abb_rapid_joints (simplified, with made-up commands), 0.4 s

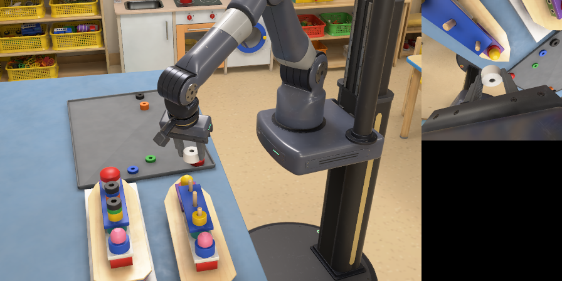R joints -30 43 69 -8 86 -20, 469 206 191, -20 -27 -94, 79 -61 1, 41. Torso joints 517. Base. Camera 794 1232 865, -29 -81 -51, -94 34 0
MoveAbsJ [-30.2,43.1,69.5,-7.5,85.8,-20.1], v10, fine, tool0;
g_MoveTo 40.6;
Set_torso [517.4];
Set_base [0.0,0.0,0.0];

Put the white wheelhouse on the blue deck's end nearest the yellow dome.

MoveAbsJ [-32.0,44.9,68.3,-6.8,85.2,-18.0], v60, fine, tool0;
g_MoveTo 30.4;
Set_base [-0.1,0.1,0.0];
